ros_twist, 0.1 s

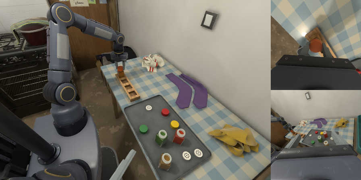R 319 -265 1166, 71 64 -28, 60 -76 -24, 110. L 410 470 925, 0 0 -100, 85 -53 0, 43. Base. Camera 264 -300 1453, 23 67 -70, 95 -32 1

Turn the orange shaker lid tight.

right_twist: {linear: {x: 0.000, y: 0.000, z: 0.000}, angular: {x: 0.00, y: 0.00, z: 0.00}}
right_gripper: {position: 0.110}
left_twist: {linear: {x: 0.001, y: 0.001, z: 0.005}, angular: {x: 0.00, y: 0.00, z: 0.00}}
left_gripper: {position: 0.057}
cmd_vel: {linear: {x: 0.000, y: 0.000}, angular: {z: 0.00}}
